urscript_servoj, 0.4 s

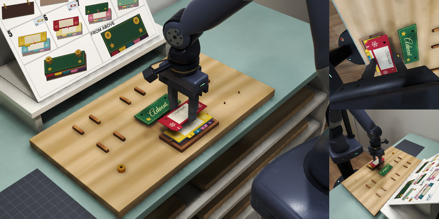R joints -25 32 104 0 43 103, 407 160 79, 1 0 -100, 98 20 1, 49. Torso joints 539. Camera -330 701 843, 64 -43 -64, -57 -82 -2
servoj([-0.4338, 0.5664, 1.8158, -0.0043, 0.7504, 1.8021])
rq_move(141)
set_torso([0.539])

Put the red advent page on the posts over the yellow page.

servoj([-0.4475, 0.5484, 1.8768, -0.0095, 0.7081, 1.8216])
rq_move(155)
